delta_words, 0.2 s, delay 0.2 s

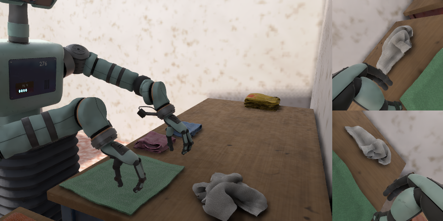R -88 342 596, 2 100 0, 93 -2 -37, 34, tips 13 16 105, 18 63 105, 4 63 105. L 43 341 822, 2 100 -1, -85 2 52, 33, tips 12 -16 105, 18 -62 106, 4 -62 105. Base. Camera 1214, 0 25 97, 100 -1 0

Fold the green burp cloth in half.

R right 3 down 36 near 1 cw 3 open 1t500501500i500500500m500500500 L right 1 down 35 near 8 tipaway 0 open 1t500500500i500500500m500500500 B500500500
